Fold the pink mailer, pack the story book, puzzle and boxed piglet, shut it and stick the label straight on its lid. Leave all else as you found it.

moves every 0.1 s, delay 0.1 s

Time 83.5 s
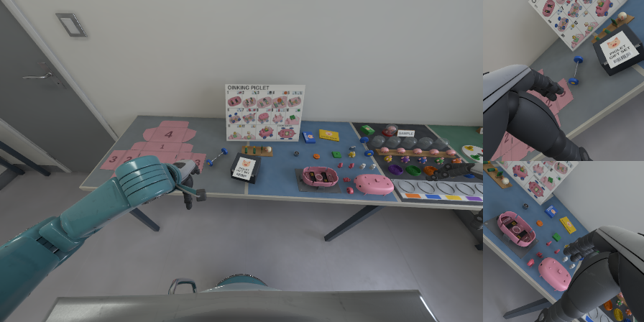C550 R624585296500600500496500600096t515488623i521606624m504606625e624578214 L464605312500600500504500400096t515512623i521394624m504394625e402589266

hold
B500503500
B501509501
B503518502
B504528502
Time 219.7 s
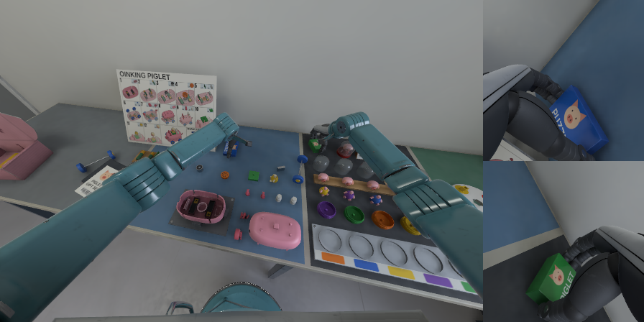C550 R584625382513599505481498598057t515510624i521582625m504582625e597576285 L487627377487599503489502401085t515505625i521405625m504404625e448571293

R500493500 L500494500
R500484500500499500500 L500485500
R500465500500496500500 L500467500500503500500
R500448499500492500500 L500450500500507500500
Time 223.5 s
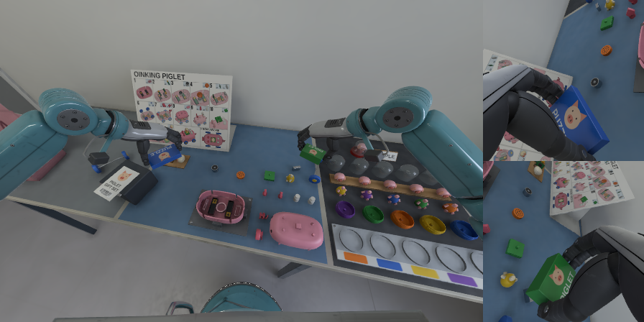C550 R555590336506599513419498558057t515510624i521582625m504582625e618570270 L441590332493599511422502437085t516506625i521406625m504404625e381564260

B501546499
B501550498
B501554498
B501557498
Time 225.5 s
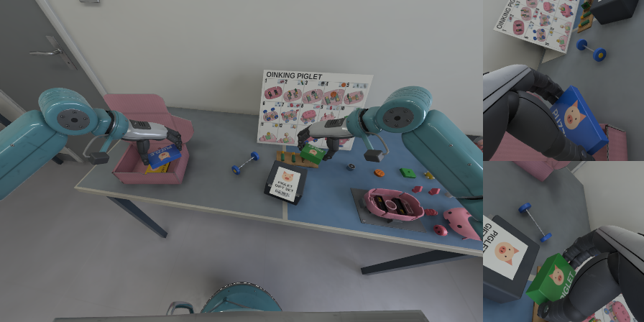C550 R555590336506599513419498558057t515510624i521582625m504582625e622570270 L441590332493599511422502437085t515506625i521406625m504404626e385564260

B501566498
B501564498
B501562498
B501558498
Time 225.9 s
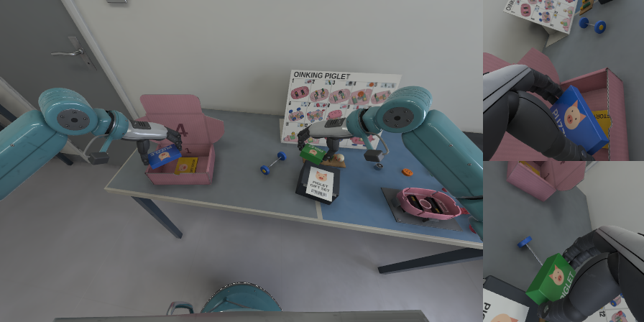C550 R555590336506599513419498558057t515510624i521582625m504582625e618570270 L441590332493599511422502437085t515506625i521406625m504404626e381564260

B501555498
B501552498
B501548498
B500544499
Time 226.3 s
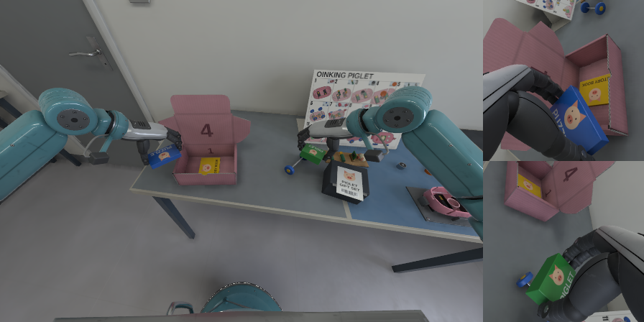C550 R555590336507599513419498558057t515510624i521582625m504582625e618570270 L441590332493599511422502437085t515506625i521406625m504404626e381564260

B500540499
B501535499
Rt501514499i499492500 Lt502489502i499512501m500503500 B501531499
B500526499
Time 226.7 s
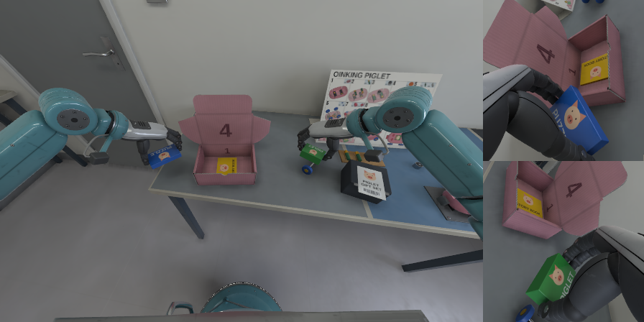C550 R555590336506599513419498558057t515510624i521582625m504582625e618570270 L441590332493599511422502437085t515506625i521406625m504404626e381564260

B500522499
B500517499
B501512499
B500507500
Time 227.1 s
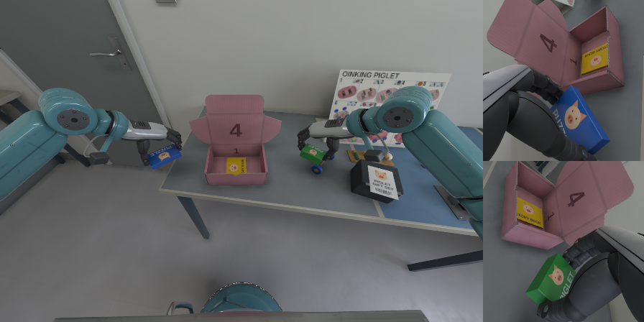C550 R555590336507599513419498558057t516509624i520582625m504582625e618570270 L441590332493599511422502437085t516506625i521406625m504405626e381564260

hold
hold
Lt499488502
hold
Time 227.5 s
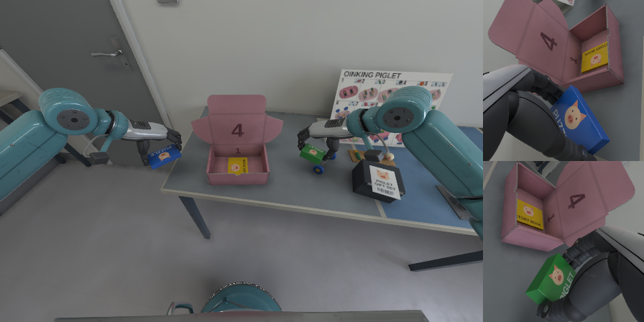C550 R555590336506599513419498558057t516509624i520582625m504582625e618570270 L440590332493599511422502437085t516506625i521406625m504405626e380564260

hold
hold
L521503505500506500500
L541506510500512500500
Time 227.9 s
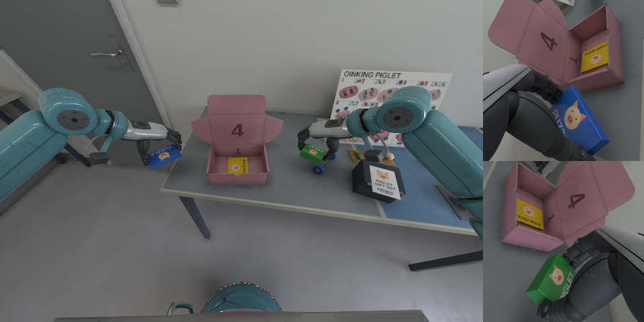C550 R555590336506599513419498558057t516509624i520582625m504582625e618570270 L441590332493599512422502438085t515506625i521406625m504405626e381564260

L551508512500514500500
L551507512500514500500
L550507511501514500500
L550508511501514500500
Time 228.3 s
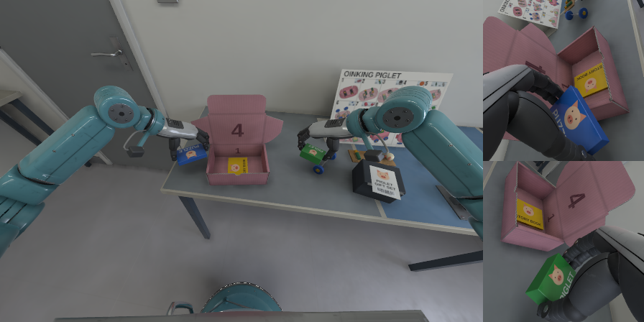C550 R555590336507599513419498558057t516509624i520582625m504582625e618570270 L462593337495599512411501455085t515506625i521406625m504405626e393569273

L550508512500514500500
L550507512500514500500
Rt499514499m501493499 L549510512501515500500
L546515512501515499500
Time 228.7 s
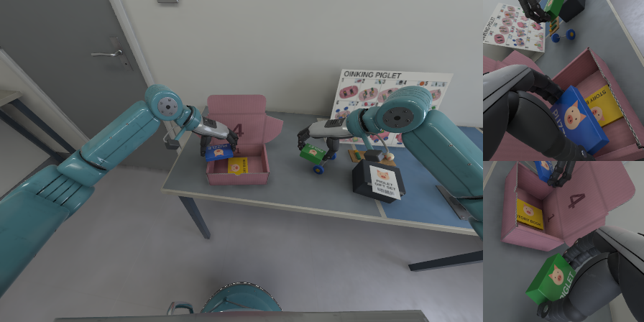C550 R555590336507599513419498558057t516509624i520582625m504582625e618570270 L484596343498599513403501475085t515506625i521406625m504405626e410570285

L534526512501514499500
L520538511501512500500
L508547508500508500500
L502549503500504500500
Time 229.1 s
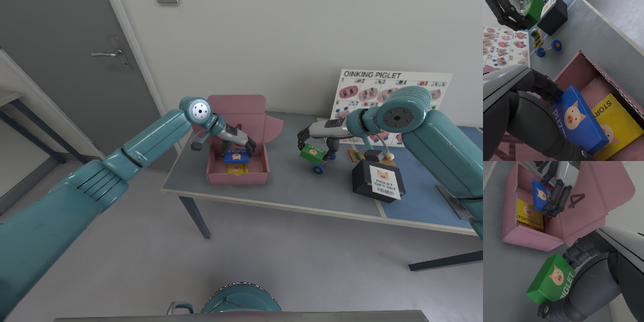C550 R555590336506599513419498558057t515509624i520581625m505582625e618570270 L496609348501599514400501494085t515506625i521406625m504405626e425572290

L500538501
L500523500
L500510500
hold
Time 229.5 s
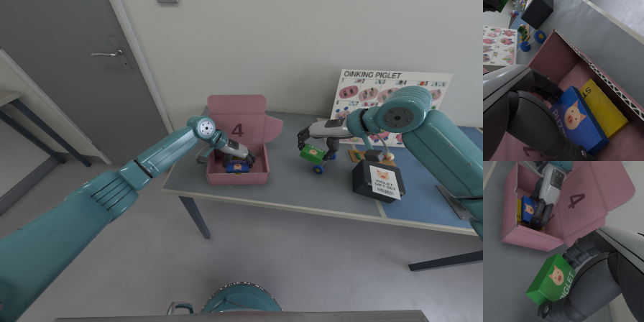C550 R555590336506599513419498558057t515509624i520581625m505582625e618570270 L497623349501599514400502496085t515506625i520406625m504405626e429578288

hold
Lt500494501i500506501m500501500
Lt500501500i500501500m500501500
Li500499500m500499500
Lt500501500i500498500m500498500
Lt500501500i500498500m500497500
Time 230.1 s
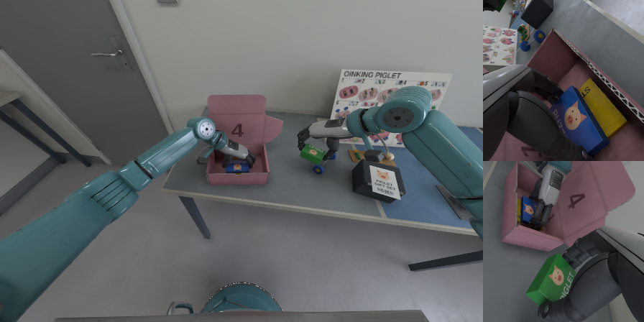C550 R555590336506599513419498558057t515509624i520581625m505582625e618570270 L496624349501599514400502496089t515509624i521405625m504404626e429578288

Li500498500m500497500
Lt500503499i500491499m500492500
hold
Lm500494499
hold
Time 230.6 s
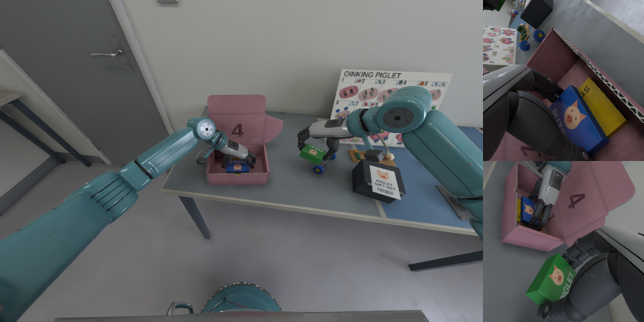C550 R555590336506599513419498558057t515509624i520581625m505582625e618570270 L496624349501599514400501496096t515511623i521394624m504395626e429578288

hold
hold
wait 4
L500487500499498498500
L499462499496494495500
